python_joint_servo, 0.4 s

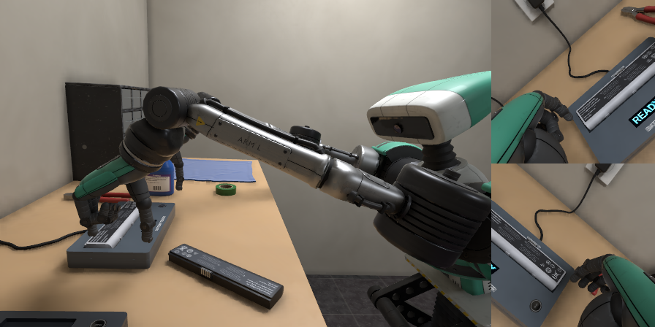R joints 124 7 -77 39 -104 72 -155, 775 -35 70, 2 9 -100, 99 16 3, 74, tips 15 2 125, 21 91 126, 4 91 125, -12 92 122, -27 94 108. L joints 127 25 -85 41 91 -72 8, 778 207 69, -2 -8 -100, -98 18 1, 50, tips 15 -2 124, 15 -91 125, 6 -44 75, -10 -40 66, -21 -39 59. Torso joints 86. Camera 611 629 278, -5 -97 -22, -100 5 5
right.servo_j([2.172, 0.123, -1.352, 0.679, -1.810, 1.254, -2.707])
right.gripper.move(0.074)
right.move_thumb(0.015, 0.002, 0.125)
right.move_index(0.021, 0.091, 0.126)
right.move_middle(0.004, 0.091, 0.125)
right.move_ring(-0.012, 0.092, 0.122)
right.move_little(-0.027, 0.094, 0.108)
left.servo_j([2.217, 0.441, -1.483, 0.722, 1.587, -1.253, 0.138])
left.gripper.move(0.050)
left.move_thumb(0.015, -0.002, 0.124)
left.move_index(0.015, -0.091, 0.125)
left.move_middle(0.006, -0.044, 0.075)
left.move_ring(-0.010, -0.040, 0.066)
left.move_little(-0.021, -0.039, 0.059)
torso.move(0.086)

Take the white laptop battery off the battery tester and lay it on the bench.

right.servo_j([2.154, 0.138, -1.358, 0.711, -1.816, 1.241, -2.693])
right.move_ring(-0.013, 0.092, 0.122)
left.servo_j([2.205, 0.477, -1.494, 0.787, 1.584, -1.233, 0.173])
left.move_middle(0.005, -0.044, 0.074)
